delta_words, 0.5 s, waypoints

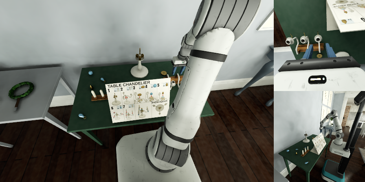R 276 549 562, 0 100 1, -99 0 -12, 44. Base. Head -10 54. Camera 1568, 0 81 59, 100 0 0

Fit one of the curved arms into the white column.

R right 12 down 44 near 23 tipaway 0 close 10
